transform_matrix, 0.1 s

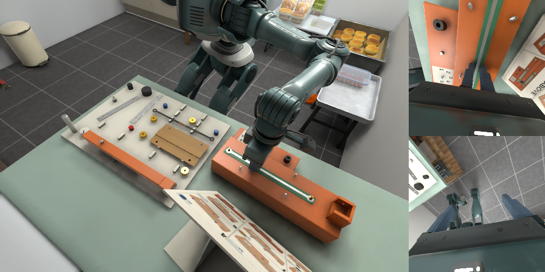R 357 -214 268, 0 0 -100, 0 -100 0, 110. L 350 594 74, -1 0 -100, 97 25 -1, 15. Base. Camera 649 726 561, -41 -46 -79, -77 64 2
right matrix: 1.000 0.000 0.000 0.357 0.000 -1.000 0.000 -0.214 0.000 0.000 -1.000 0.268; gripper: 0.110
left matrix: -0.249 0.969 -0.013 0.350 0.969 0.249 -0.003 0.594 0.000 -0.013 -1.000 0.074; gripper: 0.015
base: 0.000 0.000 0.000

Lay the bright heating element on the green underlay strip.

left matrix: -0.248 0.969 -0.014 0.351 0.969 0.248 -0.003 0.592 0.001 -0.014 -1.000 0.084; gripper: 0.021
